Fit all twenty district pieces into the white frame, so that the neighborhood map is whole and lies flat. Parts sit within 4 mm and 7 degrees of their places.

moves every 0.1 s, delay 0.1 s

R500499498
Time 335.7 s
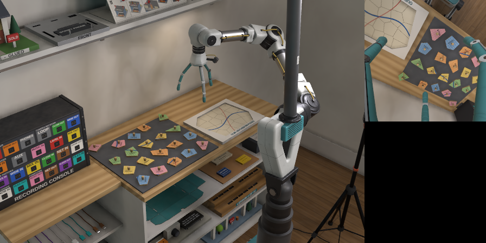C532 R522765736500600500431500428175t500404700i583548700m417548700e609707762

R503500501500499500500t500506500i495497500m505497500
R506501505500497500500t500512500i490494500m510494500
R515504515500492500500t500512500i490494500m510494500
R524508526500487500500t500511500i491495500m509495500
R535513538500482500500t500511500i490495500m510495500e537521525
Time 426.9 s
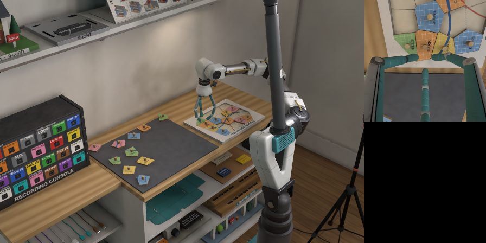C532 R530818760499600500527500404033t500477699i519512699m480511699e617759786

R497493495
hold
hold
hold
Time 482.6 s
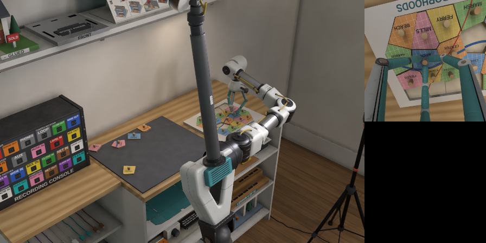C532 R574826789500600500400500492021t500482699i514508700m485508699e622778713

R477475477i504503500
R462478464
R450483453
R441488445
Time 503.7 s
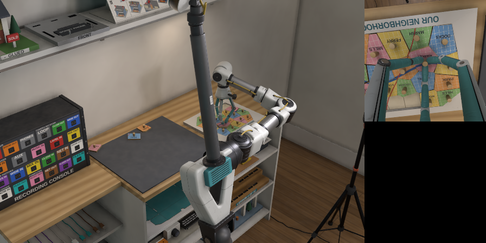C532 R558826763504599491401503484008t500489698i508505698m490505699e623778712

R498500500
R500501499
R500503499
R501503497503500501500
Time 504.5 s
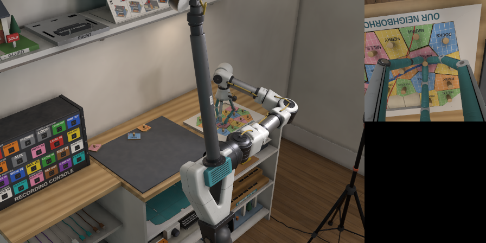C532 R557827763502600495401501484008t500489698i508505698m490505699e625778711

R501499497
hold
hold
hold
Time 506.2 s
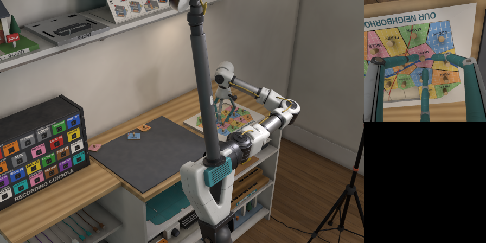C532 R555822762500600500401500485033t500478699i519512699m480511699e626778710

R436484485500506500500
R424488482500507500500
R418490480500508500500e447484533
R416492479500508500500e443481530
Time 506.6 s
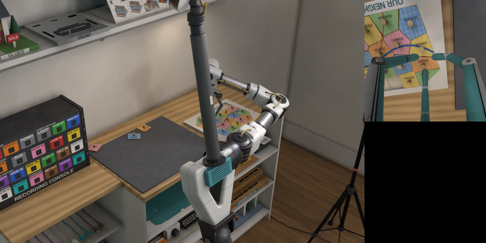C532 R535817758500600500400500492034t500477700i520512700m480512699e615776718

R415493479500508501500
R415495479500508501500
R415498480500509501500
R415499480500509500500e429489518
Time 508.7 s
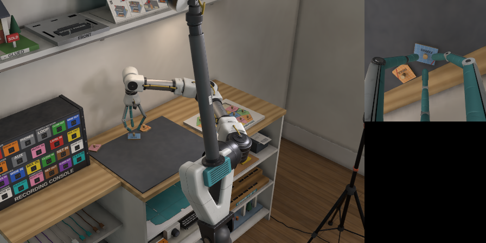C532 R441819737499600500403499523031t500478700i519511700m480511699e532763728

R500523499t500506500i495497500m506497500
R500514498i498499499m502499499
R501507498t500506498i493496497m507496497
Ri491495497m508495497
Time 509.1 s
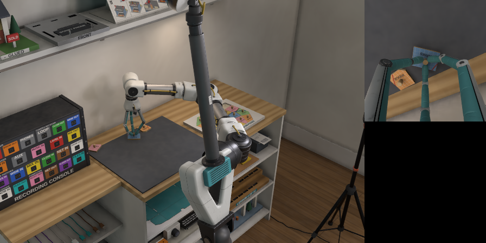C532 R441827737499600500403499523011t500489700i510506700m489506700e533767729

Rt500506498
Rt500506498i491495497m508495497
R500500499t500507497i491494496m510495496
Rt500508497i490494496m511494496
hold
R500499499
R502495500500499499500
R505490502
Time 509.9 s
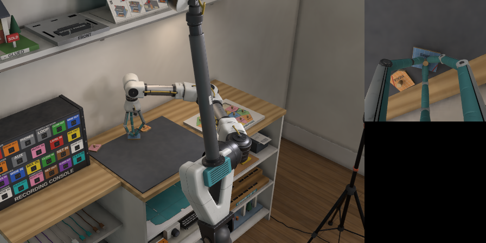C532 R441828737499600500403499523008t500491699i509505699m490506699e533768729

R514481508500497500500
R526474515500495501500e523490505
R542474524501492501500e539490508
R555478532501490501500
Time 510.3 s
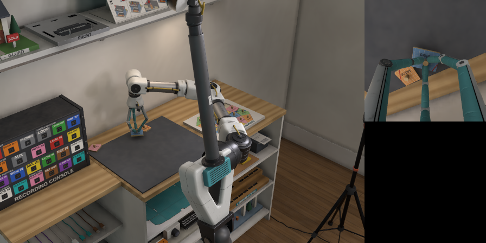C532 R446822740499600500402499520008t500491699i509505699m490506699e536766730

R565484539501489500500
R570487543501488500500
R573491544501487500500
R573494544501486500500e560507501
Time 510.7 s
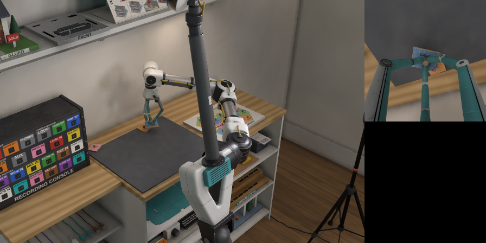C532 R466817753498600501400498507008t500491699i509505699m490506699e553765733

R574497544501486500500e559508498
R573497544501487500500e556507495
R573498544501487500500
R573498544501487500500
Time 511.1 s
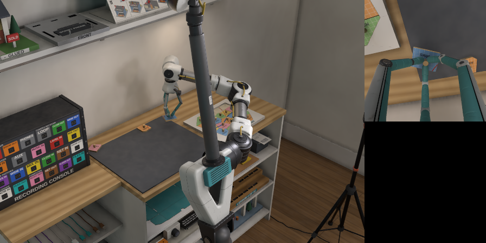C532 R490817768497600502400497492008t500491699i509505699m490506699e572767733

R573499544502487500500
R574499544502487500500
R574499544502486500500
R574499544502486500500e530504491
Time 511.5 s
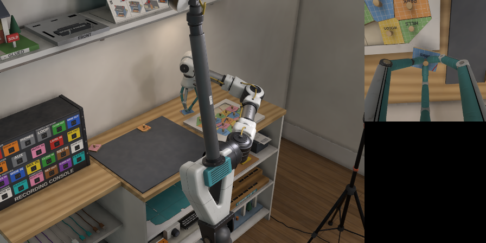C532 R513817783496600502403497478008t500491699i509505699m490506699e587770731

R573500544502486500500e527503490
R573500544502487500500t500507498i489494496m510495497
R573501544502487500500
R572502543502487500500
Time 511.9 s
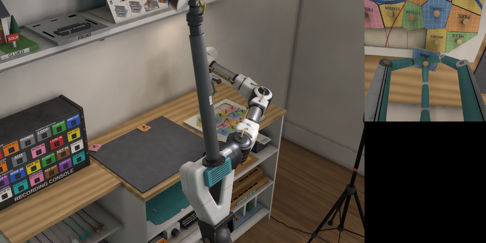C532 R536817798495600503407496463008t500491699i509505699m490506699e597771728

R568503540502488500500
R561503535502489500500
R546503527502491500500
R532503518502494500500
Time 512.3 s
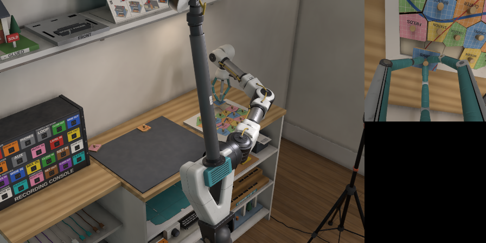C532 R557819811494600504413496452008t500491699i509505699m490506699e599772727

R518502509
R509500503501498499500
hold
hold
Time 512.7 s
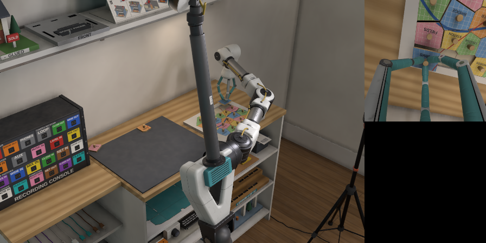C532 R564820815493600505415497448008t500491699i509505699m490506699e599772727

hold
hold
R500505498500501502500
R499512498499502503500
R500515498e500502500
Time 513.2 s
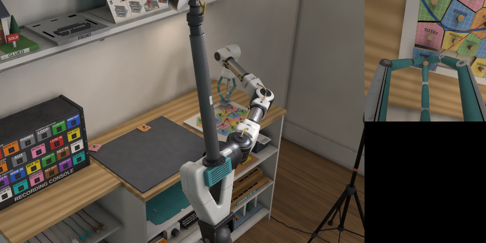C532 R564821815493600505415496448008t500491699i509505699m490506699e599772727

R499514499499501502500
R500508498
R500504498
R502501497
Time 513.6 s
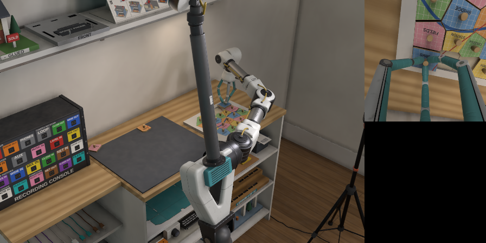C532 R564825815491600503414494449008t500491699i509505699m490506699e600773727

R503499496
R503499496i489495496m511495496
hold
R501501498
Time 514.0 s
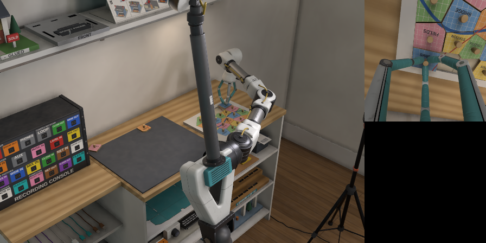C532 R564826815491600503414494449008t500491699i509506699m490506699e601773726

R500503498
R499503499499500499500
R498502500498500497500
R497501500497500494500
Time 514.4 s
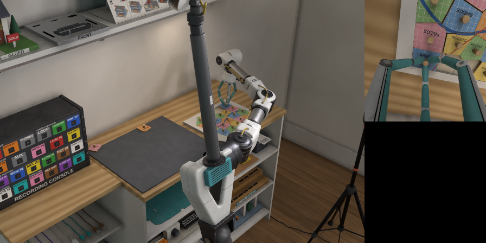C532 R564827815491600503414494449008t500491699i509506699m490506699e601774726

R497500500497500493500
R497499499498500494500
hold
hold
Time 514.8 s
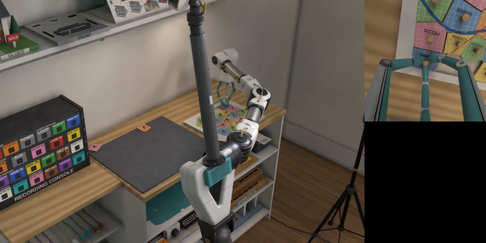C532 R564827815498600500414498449008t500491699i509506699m490506699e595773728

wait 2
R500499498t500503499i495497498m506497498
R500500498t500499500i500500501m500500501
Ri501501500m499501500
R500499498t500499500i501501500m499501500
R500497498t500498500i501501499m498501499
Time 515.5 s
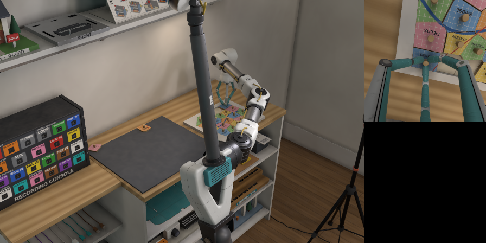C532 R564828815499600500414499449011t500490699i510507700m489507700e594773729

R500493497t500497500i502501500m498501500
R498486497t500491500i507504500m493504500
R495480495t500489500i508504500m492504500
R485475490i507503500
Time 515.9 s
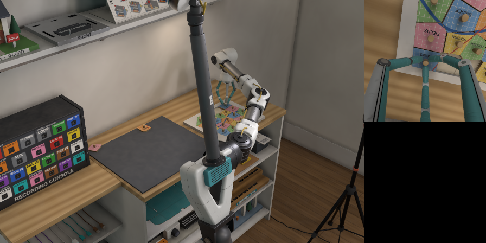C532 R564826815499600500414499449019t500485699i514508700m486509700e594773729

R474474484
R458478476
R445484469e493496502
R435488464e490497503
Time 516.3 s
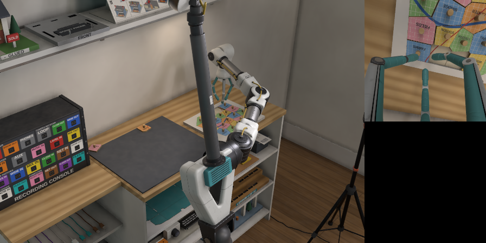C532 R557819812499600500414499449034t500477699i520511700m480512699e593771729

R430490461e485496505
R428493460e481497506
R427495460e478497506
R427497459
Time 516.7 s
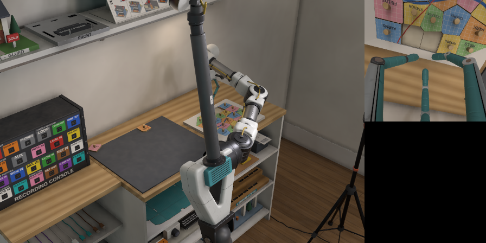C532 R536816801499600500414500449034t500477699i520511700m480512699e590770730

R427498459500500500500
R427499459
R427499460
R427499460e456495507
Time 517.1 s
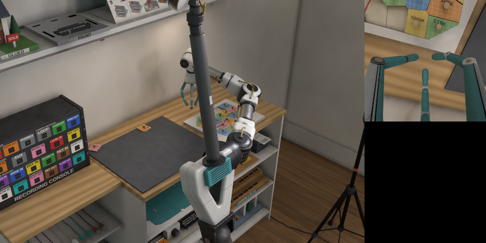C532 R512816788500600500414500449034t500477699i520511700m480512699e582769732

R427500460e455495505
R427500460e450494504
R427501460e448495502
R427502459e445497500
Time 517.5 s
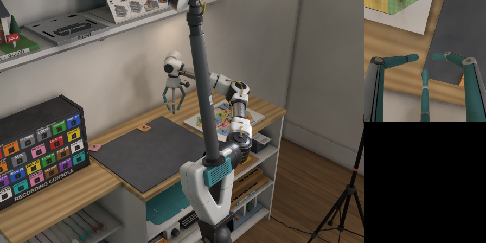C532 R489816776500600500414500449034t500477699i520511700m480512699e568767733

R428503460e445497497
R433503462
R440504467
R454504474
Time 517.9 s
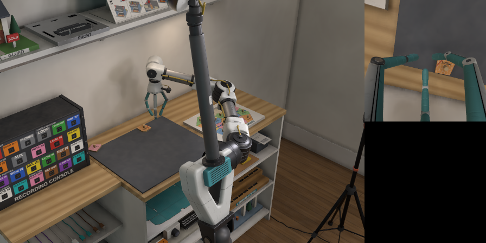C532 R466817764500600500414500449034t500477699i520511700m480512699e551765733

R468504482
R482502489500500500500
R492501494
hold
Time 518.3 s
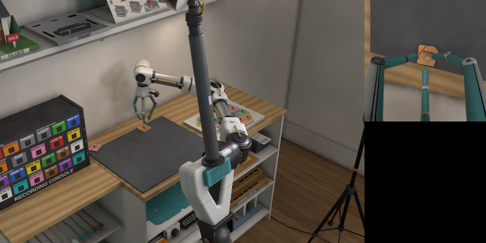C532 R453819757500600500414500449034t500477699i520511700m480512699e540766731

hold
hold
R501510498t500502500i497499500m502499500
R501521498t500508500i493496500m507496500
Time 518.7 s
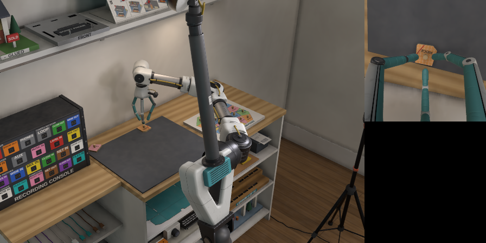C532 R453819757500600500414500449034t500477699i520511700m480512699e539766731

R501526498t500511500i489494500m510494500
R500522499t500511500i491495500m510494500
R500514498t500504499i494497498m505497498
Rt500501500i498499500m501499500e501502500
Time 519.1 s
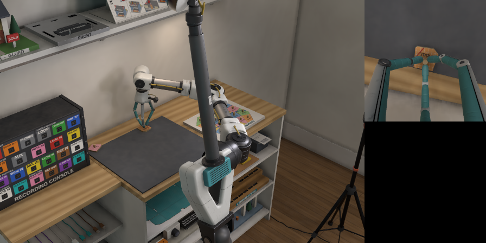C532 R453827757500600500414500449010t500489699i510506700m490506700e540769732

Rt500503499i495497498m504498498
Rt500508498i491494497m510495497
Rt500508497i490494496m512494496
Rm511494496
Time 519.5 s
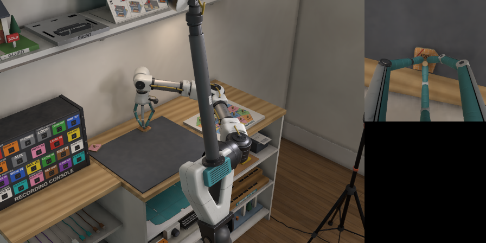C532 R453828757500600500414500449008t500490699i509505699m490506699e541769732

hold
R500498499
hold
R502493500
R505488501
R515480505
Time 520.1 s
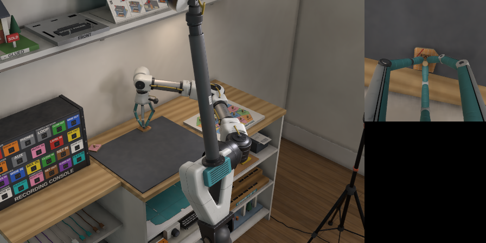C532 R453828757500600500414500449008t500490699i509505699m490506699e541769732

R527475511501500501500
R543475518
R556479524
R566484529e552499504
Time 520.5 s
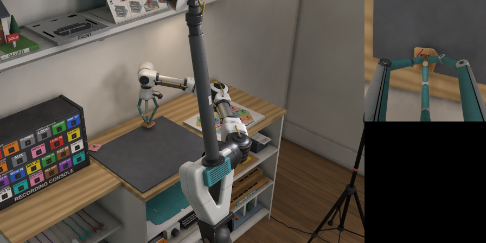C532 R460822760499600501414500449008t500490699i509505699m490506699e547767733

R571488531500501501500e557500502
R573491532501501501500
R574494532
R574497532
